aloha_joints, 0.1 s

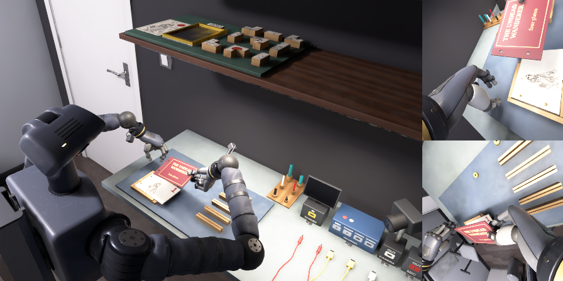R joints 68 31 -65 93 97 -72 118, 516 32 160, -31 92 -24, 30 -15 -94, 0, tips 15 41 124, 23 54 125, 6 54 125, -10 42 56, -22 42 51. L joints 58 67 -58 108 81 -58 -3, 526 273 102, 0 0 -100, -77 64 0, 32, tips 15 -23 125, 24 -70 125, 6 -70 125, -10 -40 67, -21 -39 59. Torso joints 658. Base. Camera -145 -678 1002, 60 56 -57, 69 -72 3
[1.009, 1.176, -1.015, 1.893, 1.416, -1.015, -0.056, 0.34, 0.015, -0.023, 0.125, 0.024, -0.070, 0.125, 0.006, -0.070, 0.125, -0.010, -0.040, 0.067, -0.021, -0.039, 0.059, 1.183, 0.535, -1.132, 1.625, 1.693, -1.257, 2.065, 0.00, 0.015, 0.041, 0.124, 0.023, 0.054, 0.125, 0.006, 0.054, 0.125, -0.010, 0.042, 0.056, -0.022, 0.042, 0.051, 0.658, 0.000, 0.000, 0.000]

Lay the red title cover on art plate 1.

[1.010, 1.177, -1.015, 1.893, 1.417, -1.015, -0.057, 0.34, 0.015, -0.023, 0.125, 0.024, -0.070, 0.125, 0.006, -0.071, 0.125, -0.010, -0.040, 0.067, -0.022, -0.039, 0.059, 1.191, 0.463, -1.162, 1.600, 1.732, -1.304, 2.197, 0.00, 0.016, 0.060, 0.116, 0.021, 0.044, 0.121, 0.006, 0.044, 0.121, -0.010, 0.043, 0.055, -0.022, 0.042, 0.051, 0.658, 0.000, 0.000, 0.000]
